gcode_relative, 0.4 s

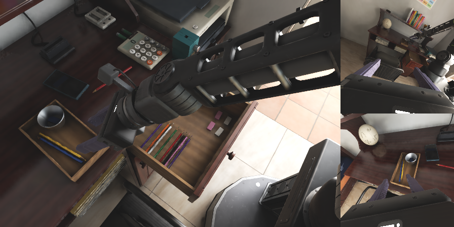R 242 -687 330, 41 -56 -71, -87 -46 -14, 60. L 477 75 431, -13 -90 -42, -97 3 23, 110. Camera 305 -449 792, -41 -24 -88, -59 81 5

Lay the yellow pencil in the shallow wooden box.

M2
